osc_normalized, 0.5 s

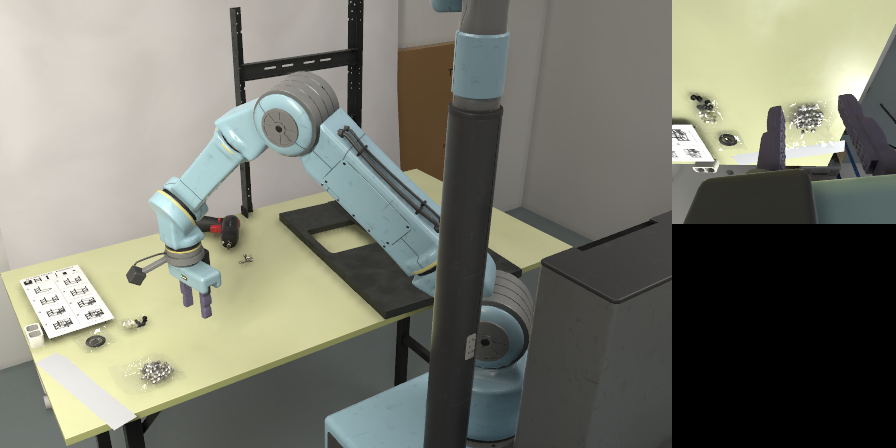R 522 293 852, 0 -1 -100, -97 -25 0, 44. Base. Camera -531 645 1539, 76 -48 -44, -54 -84 0

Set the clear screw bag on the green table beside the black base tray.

[-0.122, 0.566, -0.074, 0.007, 0.004, -0.132, -0.22, 0.000, 0.000, 0.000]
